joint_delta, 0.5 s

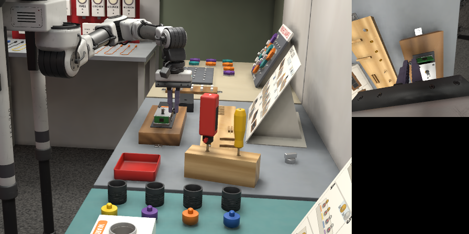R joints -77 98 81 133 -101 -90 34, 585 60 969, 2 0 -100, -100 0 -2, 8. Torso joints 642. Base. Camera 719 -1506 1405, -8 96 -28, 100 9 2

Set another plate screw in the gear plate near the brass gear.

R379477482585497487536497 B500500500
